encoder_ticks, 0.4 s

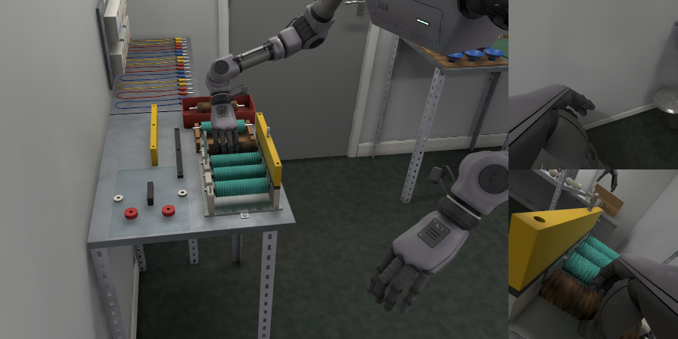R joints -12 38 89 85 -72 -83, 314 -368 52, -4 15 -99, 32 94 13, 39, tips 15 19 124, 23 73 126, 5 73 125, -13 73 122, -33 71 110. L joints -39 62 132 17 -50 51, 355 387 235, 0 0 -100, -100 0 0, 96, tips 15 12 123, 26 -105 124, 5 -106 125, -16 -106 122, -40 -102 103. Torso joints 668. Base. Camera 840 729 836, -39 -71 -58, -88 47 2
1916,2484,3065,3011,1224,1104,39,15,19,124,23,73,126,5,73,125,-13,73,122,-33,71,110,1609,2757,3555,2238,1473,2626,96,15,12,123,26,-105,124,5,-106,125,-16,-106,122,-40,-102,103,668,0,0,2048

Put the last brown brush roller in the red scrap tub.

1843,2531,3154,3033,1328,1088,24,17,45,118,22,59,123,5,66,123,-13,70,121,-33,70,109,1611,2754,3556,2239,1472,2622,96,15,12,123,26,-105,124,5,-106,125,-16,-106,122,-40,-102,103,668,0,0,2048
